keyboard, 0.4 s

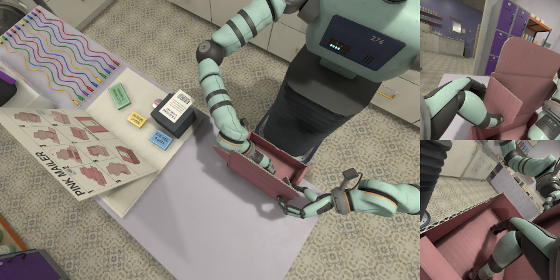R 105 728 158, 1 100 -2, 85 -2 -53, 81, tips 13 -6 102, 18 89 104, 4 90 105. L 153 608 49, -70 50 52, 60 0 80, 28, tips 12 -17 104, 18 -58 105, 3 -58 105. Base. Camera 1591, -8 94 33, 100 9 0

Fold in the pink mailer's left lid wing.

R> x1 L> a8 w2 x6 thumb -1 4 0 index 0 7 0 middle 0 7 0
